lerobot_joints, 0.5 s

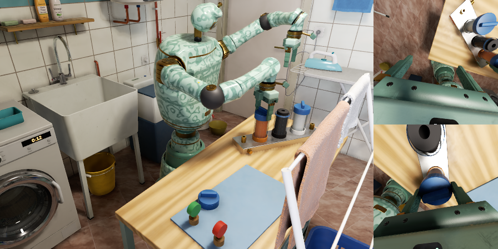R joints 93 24 -74 96 -142 131 146, 491 -86 1010, 0 0 -100, 84 -55 0, 73. L joints 140 43 -111 93 160 -120 87, 484 247 1168, 0 0 -100, 0 -100 0, 110. Torso joints 295. Base. Camera 835 -1160 1539, -51 72 -47, 82 58 -1
{"right_j1.pos": 93.1, "right_j2.pos": 23.8, "right_j3.pos": -74.1, "right_j4.pos": 96.1, "right_j5.pos": -141.7, "right_j6.pos": 131.0, "right_j7.pos": 146.5, "right_grip.pos": 66, "left_j1.pos": 140.1, "left_j2.pos": 43.1, "left_j3.pos": -111.0, "left_j4.pos": 93.4, "left_j5.pos": 160.0, "left_j6.pos": -119.5, "left_j7.pos": 87.2, "left_grip.pos": 100, "t1.pos": 294.9, "forward.pos": 0.0, "left.pos": 0.0, "turn_left.pos": 0.0}

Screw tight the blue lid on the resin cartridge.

{"right_j1.pos": 90.5, "right_j2.pos": 23.2, "right_j3.pos": -70.6, "right_j4.pos": 96.2, "right_j5.pos": -146.6, "right_j6.pos": 134.9, "right_j7.pos": 166.8, "right_grip.pos": 59, "left_j1.pos": 140.0, "left_j2.pos": 43.1, "left_j3.pos": -111.0, "left_j4.pos": 93.3, "left_j5.pos": 160.0, "left_j6.pos": -119.5, "left_j7.pos": 87.2, "left_grip.pos": 100, "t1.pos": 295.0, "forward.pos": 0.0, "left.pos": 0.1, "turn_left.pos": 0.0}
